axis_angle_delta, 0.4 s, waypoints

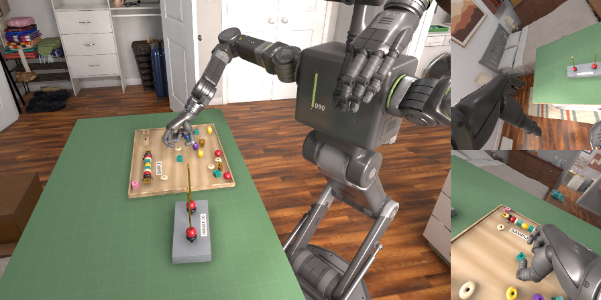R 371 -393 60, 16 26 -95, 91 -41 3, 22, tips 17 21 106, 17 73 107, 6 44 74, -10 40 66, -22 39 60. L 361 217 439, 0 0 -100, -100 0 0, 96, tips 15 12 123, 21 -106 124, 4 -106 125, -13 -107 122, -28 -104 102. Base. Camera 887 484 643, -55 -66 -51, -77 64 0

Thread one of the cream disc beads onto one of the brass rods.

right position: -3.4 -7.0 -1.9; rotation: 0.29 0.48 0.83 3.1; gripper: 2.3; thumb: 0.0 0.0 0.1; index: 0.0 0.0 0.0; middle: 0.0 0.0 0.0; ring: 0.0 0.1 -0.1; little: 0.0 0.0 0.0
left position: -0.1 0.0 0.0
base: 0.0 0.0 0.0
